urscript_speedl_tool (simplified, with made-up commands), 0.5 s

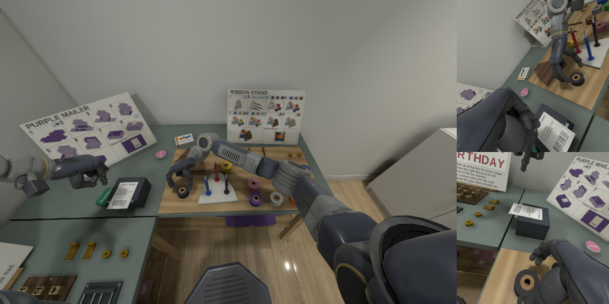R -200 568 332, -7 92 -40, -98 1 20, 62, tips 15 8 124, 23 86 125, 6 85 125, -10 40 66, -21 40 59. L -405 429 262, 0 100 0, -44 1 -90, 0, tips 21 -44 80, 18 -48 124, 6 -44 75, -10 -40 66, -23 -38 59. Base. Camera 641, 0 73 68, 100 0 0

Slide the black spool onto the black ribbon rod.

right: speedl(in_tool([-0.027, 0.003, 0.059, -0.01, 0.01, -0.01]), a=5)
right: rq_move(89)
right: set_thumb([0.000, 0.000, 0.000])
right: set_index([0.000, 0.000, 0.000])
right: set_middle([0.000, 0.000, 0.000])
right: set_ring([0.000, 0.000, 0.000])
right: set_little([0.000, 0.000, 0.000])
left: speedl(in_tool([0.000, 0.000, 0.000, 0.00, 0.00, 0.00]), a=5)
left: rq_move(255)
left: set_thumb([0.000, 0.000, 0.000])
left: set_index([0.000, 0.000, 0.000])
left: set_middle([0.000, 0.000, 0.000])
left: set_ring([0.000, 0.000, 0.000])
left: set_little([0.000, 0.000, 0.000])
set_base([0.000, 0.000, 0.000])
